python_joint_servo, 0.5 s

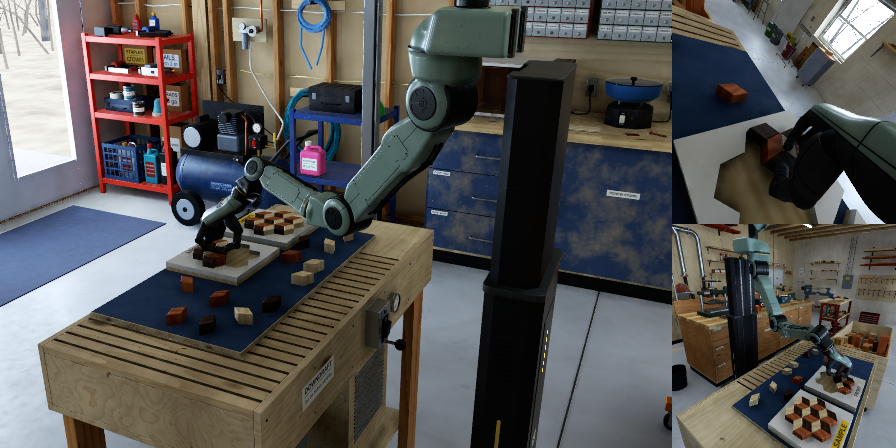R joints 21 34 68 28 -78 -51, 740 -146 57, 1 -2 -100, 87 49 0, 13, tips 23 33 129, 24 77 131, 8 54 76, -14 52 68. Torso joints 750. Base. Camera -304 1361 827, 39 -85 -36, -91 -41 0
arm.servo_j([0.372, 0.601, 1.185, 0.482, -1.359, -0.893])
arm.gripper.move(0.013)
arm.move_thumb(0.023, 0.033, 0.129)
arm.move_index(0.024, 0.077, 0.131)
arm.move_middle(0.008, 0.054, 0.076)
arm.move_ring(-0.014, 0.052, 0.068)
torso.move(0.750)
base.move(0.000, 0.000, 0.000)

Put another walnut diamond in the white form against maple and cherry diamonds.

arm.servo_j([0.370, 0.595, 1.236, 0.481, -1.402, -0.877])
arm.gripper.move(0.019)
arm.move_thumb(0.022, 0.029, 0.129)
arm.move_index(0.023, 0.083, 0.131)
arm.move_middle(0.008, 0.053, 0.081)
arm.move_ring(-0.014, 0.050, 0.073)
base.move(0.000, 0.000, 0.001)
